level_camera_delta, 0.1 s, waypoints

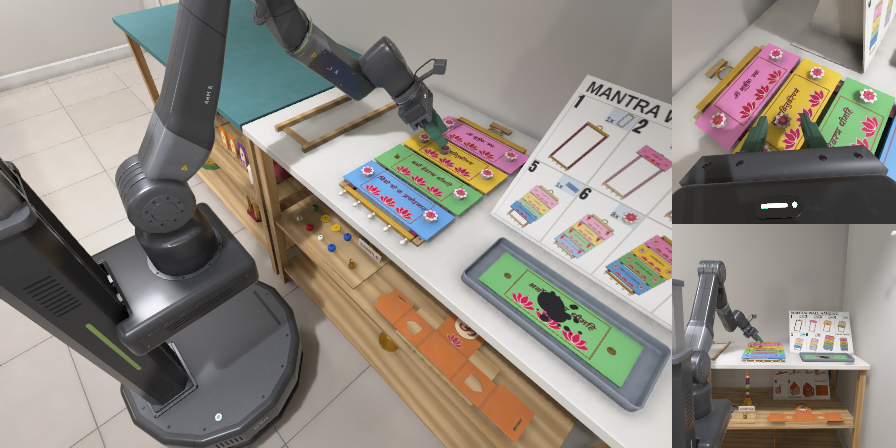R 258 484 710, 69 71 -15, -21 0 -98, 46. Base. Camera 551, 1 75 66, 100 -1 0

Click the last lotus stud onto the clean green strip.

R500500503500500500500 B500500500
